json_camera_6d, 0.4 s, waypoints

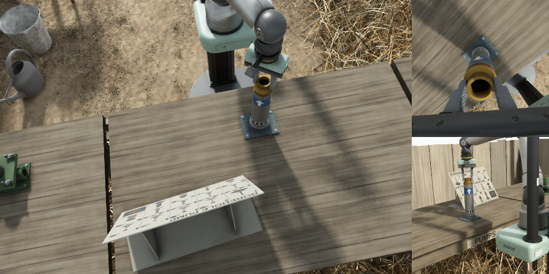R 172 -164 1030, 8 45 89, -88 -39 27, 41. Base. Camera 1124, -8 -45 -89
{"arm": {"position": [0.172, -0.164, 1.030], "rotation": [-0.471, 0.804, -0.364, -0.879, -0.390, 0.274], "gripper": 0.041}, "base": [0.000, 0.000, 0.000]}

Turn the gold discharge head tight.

{"arm": {"position": [0.172, -0.164, 1.031], "rotation": [-0.881, 0.448, -0.150, -0.466, -0.773, 0.430], "gripper": 0.025}, "base": [0.000, 0.000, 0.000]}
